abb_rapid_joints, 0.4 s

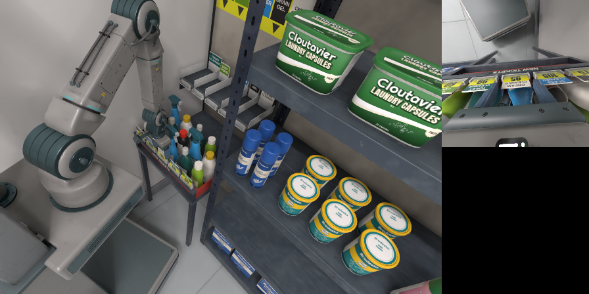R joints -3 51 -2 132 2 -7 18, 420 2 166, 8 -3 -100, 31 95 0, 76. Torso joints 599. Base. Camera -118 -442 1000, 63 20 -75, 45 -88 14
MoveAbsJ [-2.9,50.8,-1.7,131.6,2.0,-7.2,18.2], vmax, fine, tool0;
g_MoveTo 76.0;
Set_torso [598.9];
Set_base [0.0,0.0,0.0];

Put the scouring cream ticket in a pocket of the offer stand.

MoveAbsJ [-3.1,53.0,-1.7,131.0,2.2,-9.0,18.2], vmax, fine, tool0;
